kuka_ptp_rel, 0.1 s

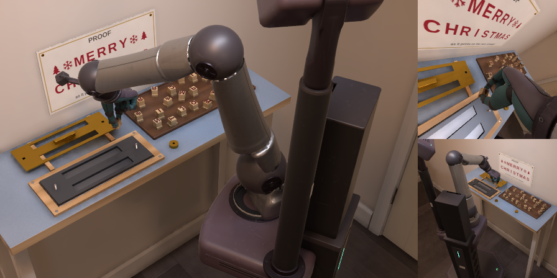R joints -45 20 -45 106 -26 57 96, 482 -50 79, -1 2 -100, 19 -98 -2, 5, tips 15 32 124, 16 60 125, 7 45 63, -10 42 57, -22 42 51. Torso joints 566. Base. Camera -205 874 1013, 31 -68 -66, -90 -43 2

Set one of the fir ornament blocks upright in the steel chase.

PTP_REL {A1 3.20, A2 -1.47, A3 1.79, A4 1.11, A5 0.35, A6 -5.99, A7 -9.20}
GRIP(0.0)
SET_ring({ring_x 0.4, ring_y 1.6, ring_z -1.2})
